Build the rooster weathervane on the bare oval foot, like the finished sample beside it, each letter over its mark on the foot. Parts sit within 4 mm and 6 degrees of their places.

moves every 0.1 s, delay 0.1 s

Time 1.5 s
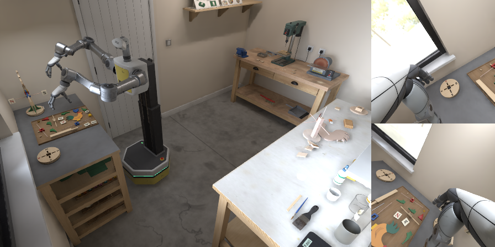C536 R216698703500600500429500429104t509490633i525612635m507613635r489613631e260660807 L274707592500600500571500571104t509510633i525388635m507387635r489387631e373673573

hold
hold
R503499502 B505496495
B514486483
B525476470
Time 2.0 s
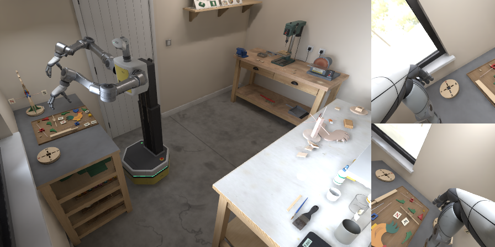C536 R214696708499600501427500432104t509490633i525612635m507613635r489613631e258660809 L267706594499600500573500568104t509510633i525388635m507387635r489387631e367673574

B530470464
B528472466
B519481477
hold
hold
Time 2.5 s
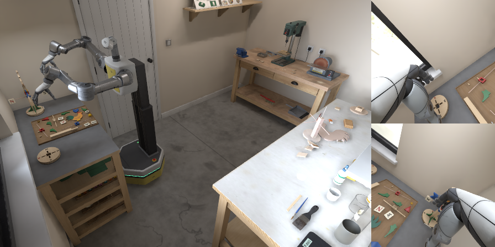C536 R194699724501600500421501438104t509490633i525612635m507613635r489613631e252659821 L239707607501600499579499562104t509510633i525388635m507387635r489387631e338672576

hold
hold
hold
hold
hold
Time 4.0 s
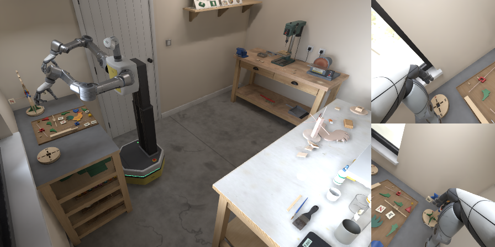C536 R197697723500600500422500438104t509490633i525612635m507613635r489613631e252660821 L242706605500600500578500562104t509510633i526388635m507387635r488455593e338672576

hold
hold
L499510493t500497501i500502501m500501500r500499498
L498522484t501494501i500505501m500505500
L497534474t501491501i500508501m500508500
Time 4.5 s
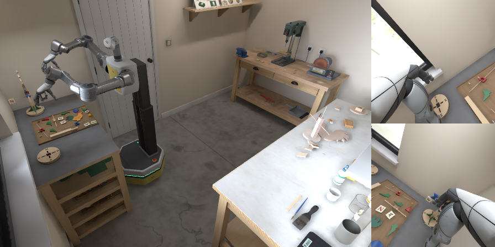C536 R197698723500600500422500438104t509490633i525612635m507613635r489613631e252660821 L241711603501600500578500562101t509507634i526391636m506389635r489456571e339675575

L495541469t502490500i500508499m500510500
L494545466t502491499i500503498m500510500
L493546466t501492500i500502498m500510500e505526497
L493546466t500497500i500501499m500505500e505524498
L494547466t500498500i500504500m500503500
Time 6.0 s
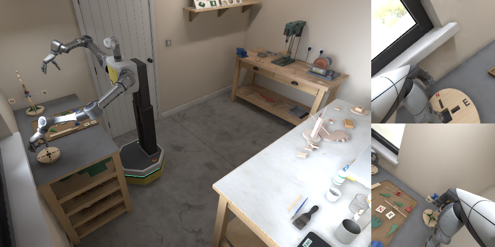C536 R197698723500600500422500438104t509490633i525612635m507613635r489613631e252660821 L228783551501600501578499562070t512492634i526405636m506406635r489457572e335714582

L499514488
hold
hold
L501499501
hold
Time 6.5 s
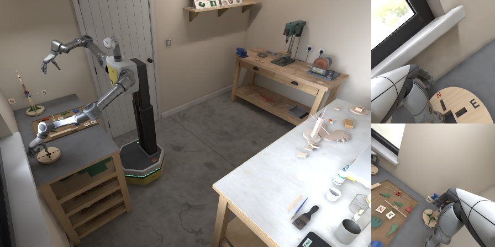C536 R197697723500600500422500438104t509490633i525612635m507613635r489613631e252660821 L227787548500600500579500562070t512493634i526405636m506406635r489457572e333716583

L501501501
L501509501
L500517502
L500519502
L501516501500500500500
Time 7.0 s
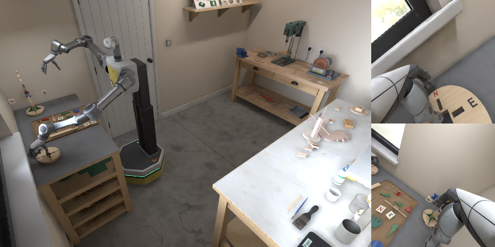C536 R197697723500600500422500438104t509490633i525612635m507613635r489613631e252660821 L227794549500600500579500562070t512493634i526405636m506406635r489457572e331720586

L502512500
L502509501
L502506500
L502504500e493500505
hold
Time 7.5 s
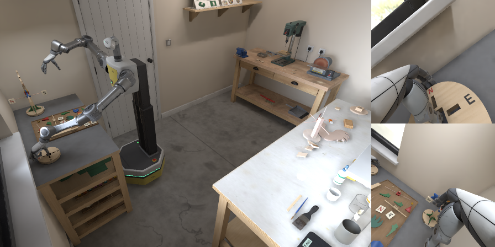C536 R197697723500600500422500438104t509490633i525612635m507613635r489613631e252660821 L227798548500600500579500562070t512493634i526405636m506406635r489457572e329722589

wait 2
Lt500497500i500503500m500503500
Lt501496500i500504500m500505500
Lt501496500i500505500
Lt501496500i500505500m500505500
Lt501496500i500505500m500505500
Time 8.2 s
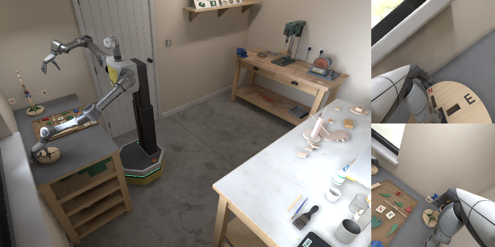C536 R197697723500600500422500438104t509490633i525612635m507613635r489613631e252660821 L227798548500600500579500562062t512489634i526410636m506411635r489457572e329722589

Lt500501500i500505500m500505500
Li500505500m501500500
Lt500499500i500501500m500501500
Lt501488499i500503499m500505499r500500498
Lt502477498i499508499m500510498r500500497
Lt502472496i499512499m500513497r500500497
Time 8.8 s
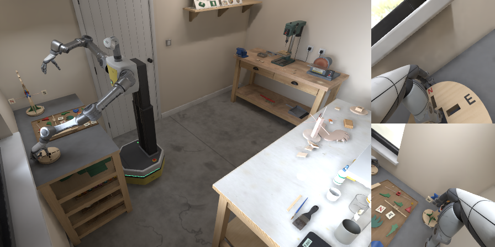C536 R197697723500600500422500438104t509490633i525612635m507613635r489613631e252660821 L227798548500600500579500562056t512487634i526415635m507414635r489457570e329722589

Lt502473496i499512499r500500497
Lt502472495i499514498m499515496r500500497
Lt502473495r500500497
Lt502473495r500500497
Lt502472495r500499497
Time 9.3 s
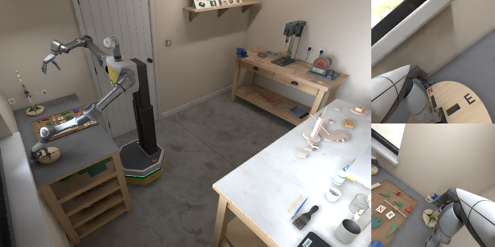C536 R197697723500600500422500438104t509490633i525612635m507613635r489613631e252660821 L227798548500600500579500562056t512487634i526415636m507414635r489456565e329722589

Lt502472495r500499497
Lt502473495r500499497
Lt502473495
L503498502t502473495r500499498
L504498502t502473495
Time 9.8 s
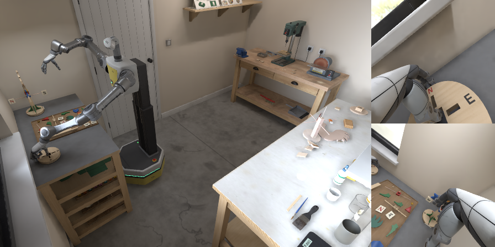C536 R197698723500600500422500438104t509490633i525612635m507613635r489613631e252660821 L227798548500600500579500562055t513486634i526415636m507414635r489455561e330722588

Lt502473496r500498499
Lt502473496
Lt502473496
Lt502473495
L505498504500502500500t502473495
L509498509500505500500t502473495
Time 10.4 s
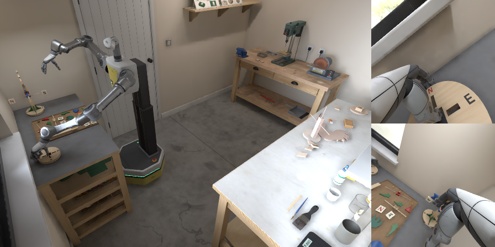C536 R197698723500600500422500438104t509490633i525612635m507613635r489613631e252660821 L227798549500600500579500561056t513486634i526415636m507414635r489453560e331722587

L515498515500507500500t501473496
L520498519500509500500t501474496
L523498523501512500500t501474496i498515498
L524498525501513500500t501474495
L524498526501514500500t501474495
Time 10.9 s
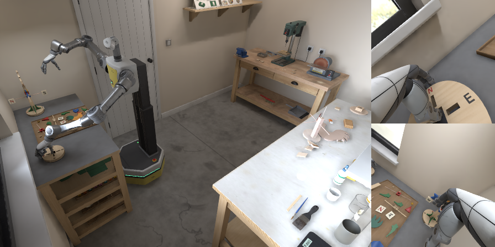C536 R197697722500600500422500438104t509490633i525612635m507613635r489613631e252660821 L235798557500600500587500548056t513486634i525415636m507414635r489453560e345722579

L525498525500514500500t501474495e524495487
L524498523500512500500t501474495e521494489
L522498521501511500500t501474495e517494491
L518498518501509500500t501474495e512494493
L514498513501507500500t501474495e508495495
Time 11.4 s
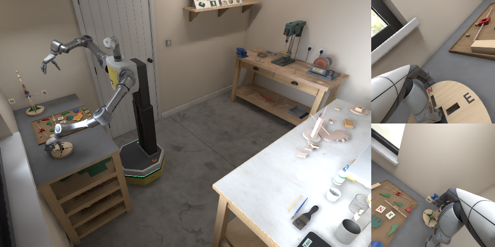C536 R197697723500600500422500438104t509490633i525612635m507613635r489613631e252660821 L246798569500600500596500528056t513486634i525414636m506413635r489453560e356720573

L508498508t500474495
L504498503t500479497i499512499m500513498
Lt500492499i500505499m500505499
Lt500501500i500499500m500499500
hold
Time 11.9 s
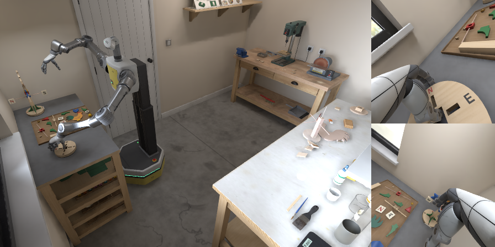C536 R197697723500600500422500438104t509490633i525612635m507613635r489613631e252660821 L249798572500600500597500524060t512488634i525413636m507412636r489453560e358719572

Li500499500m500499500
Lt500500499i500499500m500499500
Lt500502500i500497500m500498500
Lt499506500i500494500m500494500r500501503
Li500494500r500501505
Lt500502500r500501506
Lr500501506
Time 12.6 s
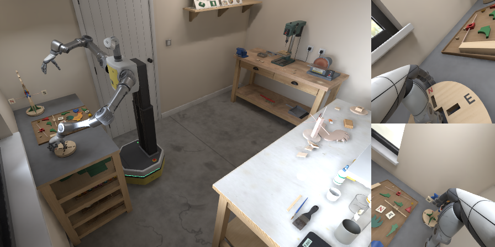C536 R197698723500600500422500438104t509490633i525612635m507613635r489613631e252660821 L249798572500600500597500524071t511493634i525406636m507406636r489454566e358719572

L501496500r500501505
L501492500r500502504
L502486500
L502481500
L502477500r500500501
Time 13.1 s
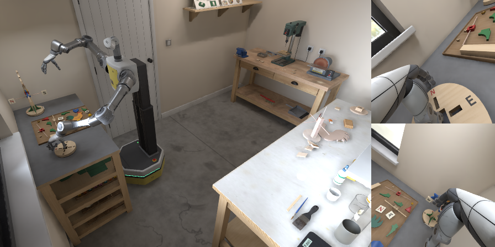C536 R197697723500600500422500438104t509490633i525612635m507613635r489613631e252660821 L249793572500600500597500524071t511493634i525406636m507405636r489457571e359716571

L501477500
L501484501
hold
hold
hold
hold
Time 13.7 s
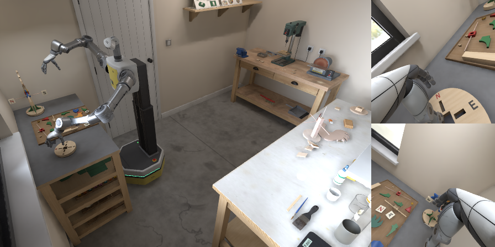C536 R197697723500600500422500438104t509490633i525612635m507613635r489613631e252660821 L249786572500600500597500524071t511493634i525406636m507405636r489456572e359712570

hold
L501499499
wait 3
Li500499500m500501500
Lt499503501i498495501m499510498
Lt498509501i495489501m499533481
Lt498514500i494487500m499541461
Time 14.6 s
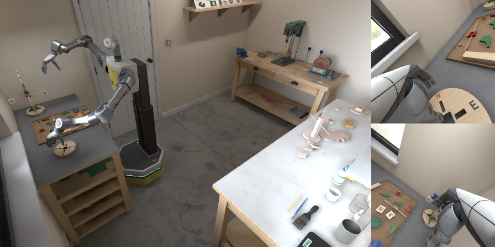C536 R197697723500600500422500438104t509490633i525612635m507613635r489613631e252660821 L248786572500600500597500524071t511495634i524402636m506413634r489456572e359712570

Lt498513498i493489497m501532451
hold
Lm501504485
Lm500501496
hold
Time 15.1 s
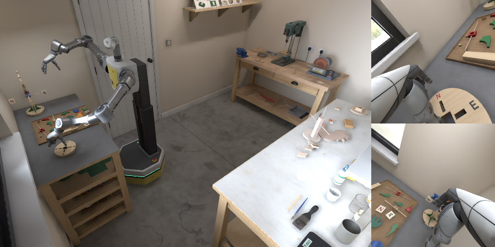C536 R197697723500600500422500438104t509490633i525612635m507613635r489613631e252660821 L248786572500600500597500524071t509510633i516393636m507453581r489456572e359712570

Rm500499500 Lm500500499
Ri498500500m499487501r500493501
Ri495500500m498454486r499465497
Ri493500499m499443464r500436470
Ri494500499m501455452r501444448
Rm501481465r503472448
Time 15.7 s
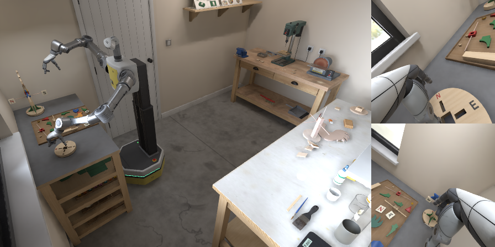C536 R197697723500600500422500438076t509490633i518612634m505553601r488549602e252660821 L248786572500600500597500524071t509510633i516393636m507453580r489456572e359712570

Rr501494470
Rm501498493
Rm501500495r500500497
hold
Rm500500498
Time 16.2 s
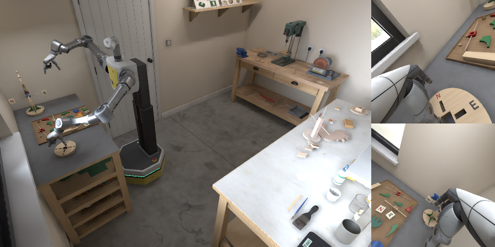C536 R197697723500600500422500438074t509490633i517612634m507547581r489543572e252660821 L248786572500600500597500524071t509510633i516393636m507453580r489456572e359712570

hold
hold
R506501490t501504501i500492502e474539490 L496491508500499500500t501494501i500499500
R509502476t501508501i499489502e458557478 L489483517500497499500t502491501i500503500
R510505460t502510500i500487501 L480479528500495499500t502489501i500506500
R512505449t502510500i500489499 L474481536500492499500t502489500i500509499
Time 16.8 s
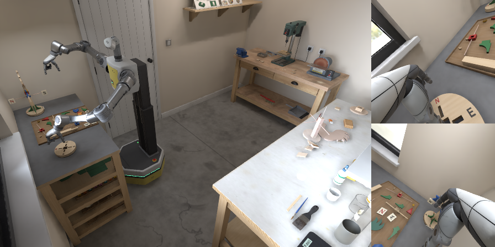C536 R200699711501600500421500438057t510500634i516599636m507547580r489544572e239676813 L242780580501600500596499529057t510499634i516398636m507453580r489456572e354711571

R515504442t502510500i500490496 L471485541500490499500t502489498i500509499e462503516
R517504441t502510496i500491492e463520438 L470490544500488499500t502489494i500510496e458505521
R517504442t502510493i500491491e470514438 L470494546500487500500t503490491i500510493e455508526
R517503443t502510490i500491492 L469496546500487500500t502493492i500510490e454510531
R516504442499499498500t502509492i500490496 L469499546500487500500i500504495e453511536
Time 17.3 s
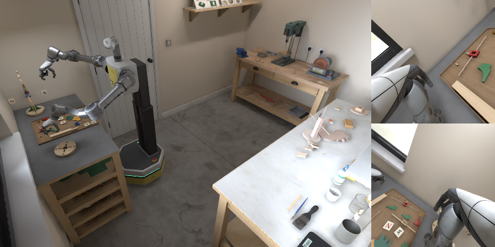C536 R207702680501600501422501438032t514516625i516582624m507547580r489544572e220687781 L226777603502600501587498550032t514483624i517416626m507453580r489456572e333714582

R515505442499498496500t502510495i501490498 L469501546500486500500t501498497i500503495e454509540
R514505443499496494500t501508498i501490500 L469504545499487501500t499498502i500503500r500500499e456509544
R514505443499495491500i501495500 L470507545499488501500t500502502i500500499r500501500e458510548
R513505444498494489500t501504500i501495500 L472513543499489501500t500499499i500500499r500501500e463512551
R513505444498493488500t500504500 L475521539499490501500t500496500i501505498m500500499r500500499e468514553
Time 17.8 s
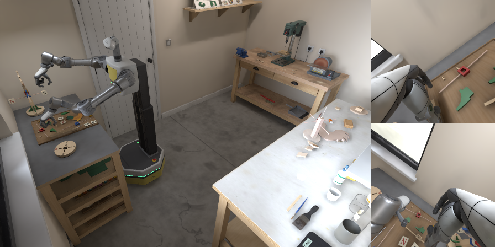C536 R214705650516599501428512432016t516526622i518571624m507547580r489544572e216691750 L209782627501600501573498568031t514482624i517417624m507453580r489457571e312719605

R512505445498493487500i500498500 L480524530499493502500t500500499i500501499m500499500r500499500e475514547
R512505445498493487500t501505500 L487523521499495502500t500500499m500499500
R512506444497493486500t500502499i500498499 L494515511t500501498m500500501r500500501
R512506444497493486500t500505499i501494498m500500498r500500498
R512505444498494487500t500502500i499500500m500501500r500500499
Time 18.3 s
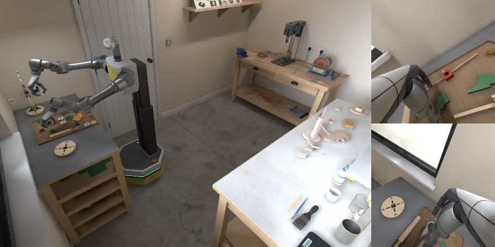C536 R220708624538593503441526424010t517531622i518567623m507547579r489544571e220693723 L203790635500600500569500572030t514481622i517418623m507453581r489457572e305724621

R512505444498494488500t500503500i500498500m500501500
R512505446497495489500t500500501i500503501m500500501r500500501e525498445
R511506448497496490500i500502500e530497446
R510505455498497493500m500500501e531491450
R509504464498498496500e528487460 Le498500503
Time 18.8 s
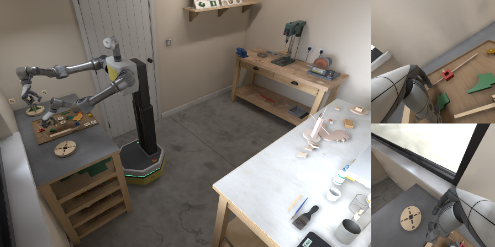C536 R227710594555583507455536418010t517533622i518569623m507547580r489544571e234689695 L204790634500600500569500572030t514481622i517418623m507453581r489457572e305724620

R505502480
R501501494
R498499502499501500500
hold
hold
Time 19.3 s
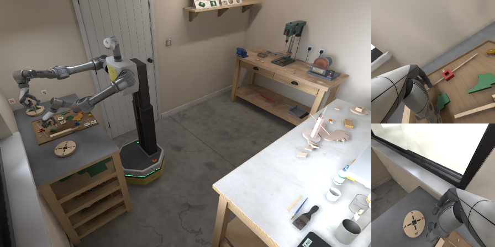C536 R228711591556583506456535418010t517532622i518570623m507547580r489544571e238687690 L204790634500600500569500572030t514481622i517418623m507453581r489457572e305724620

hold
hold
R502499501
R503498502
hold
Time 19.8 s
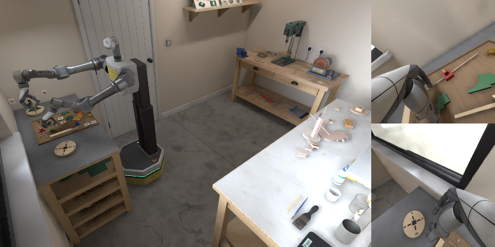C536 R228711590556583505456535418010t517532622i518570623m507547580r489544571e237687690 L204790634500600500569500572030t514481622i517418623m507453581r489457572e305724620

hold
hold
L501509500
L501519500
L502521500
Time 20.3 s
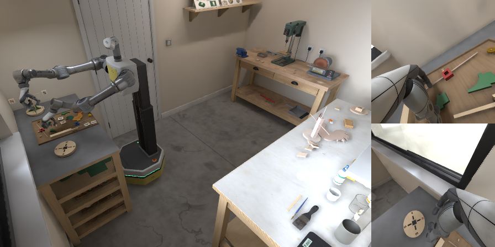C536 R228711591556583505456535418010t517532622i518570623m507547580r489544571e237687690 L204795634500600500569500572030t514481622i517418623m507453581r489457572e305726622

L501516500
L502512501
L502508501
L502505500
L501503500
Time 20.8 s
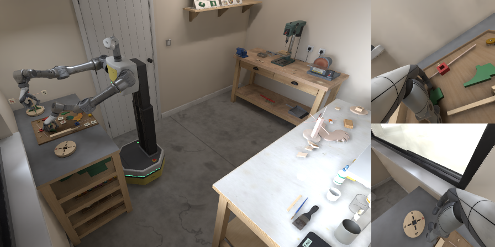C536 R228711591556583505456535418010t517532623i518570623m507547580r489544571e237687690 L204801634500600500569500572030t514481622i517418623m507453581r489457572e305730625

hold
L502500500
L502499500t500498500i500501500
Lt501495500i501505500
hold
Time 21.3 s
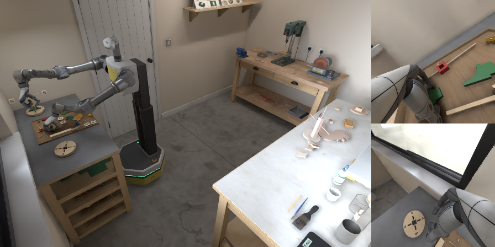C536 R228711591556583505456535418010t517532622i518570623m507547580r489544571e237687690 L204801634500600500569500572027t515479622i517420623m507453581r489457572e305730625

Li500505500
Lt501496500i500504500
Lt500499500i499500500
Lt500497499i501503499m500500499r500500499
Lt500493498i501508497m500500496r500500497
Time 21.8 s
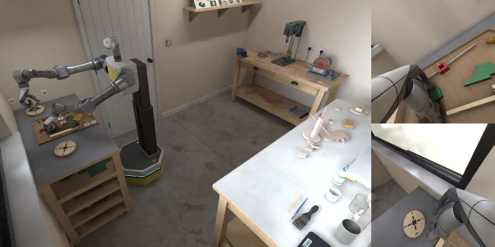C536 R228711591556583505456535418010t517532622i518570623m507547580r489544571e237687690 L204801634500600500569500572022t515476622i517424623m507453580r489457571e305730625

Lt501489497i502512496
L502496500t500489498m500500496r500500497
L502492500t501488498i502511497m500500497r500500497
L501486500t501488498m500500497r500500497
L501481500t501488497m500500497r500500497e496489496
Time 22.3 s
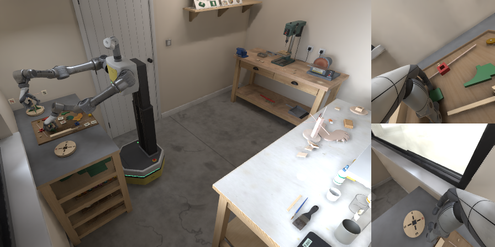C536 R228711591556583505456535418010t517532622i518570623m507547580r489544571e237687690 L204798634500600500569500572019t515475622i518427622m507453575r489456566e305729624

L502477501t501488497m500500497r500500497e496486493
L502476501t501488497m500500497r500499497
L502483500t501488497m500500497r500499497
Lt501488497m500500497
Lt501488496m500499497r500499498
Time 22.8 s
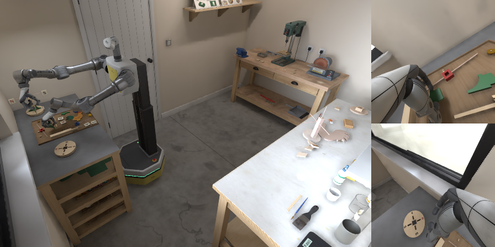C536 R228711591556583505456535418010t517532622i518570623m507547580r489544571e237687690 L204790634500600500569500572019t515475622i518426623m507453569r489455562e305724620

Lt501488496
L502497499499501499500t501488497r499498499
L506489494497505497500t501488497
L512479488494510495500t501488497
L515472483491516493500t501488497
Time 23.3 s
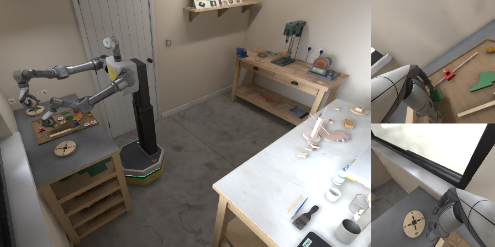C536 R228711591556583505456535418010t517532622i518570623m507547580r489544571e237687690 L207784631504600494576501565020t515475622i518426623m507452568r488453560e306721616

L516470482489520491500t501488497
L516470483488521489500t501488497
L515472484487522488500t501488496e503469481
L514473485486523488500t501488496e503468483
L514475486486523487500t501488496e502471487
